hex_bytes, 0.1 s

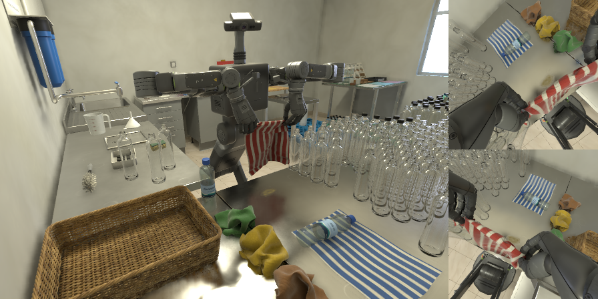R 87 293 952, 4 81 59, 47 51 -72, 0, tips 16 48 120, 22 60 125, 4 57 124, -13 54 122, -27 56 110. L 260 300 1022, -28 84 46, -32 -53 78, 0, tips 14 -41 122, 20 -52 126, 3 -50 126, -13 -47 122, -28 -49 109. Base. Camera 604, -2 38 93, 100 4 0

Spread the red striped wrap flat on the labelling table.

7E086C83B7AC7EF7F7FFF8008008008008008008008008008008008008008008007FC78D8358397F47FDFFF800800800800800800800800800800800800800800800800800800
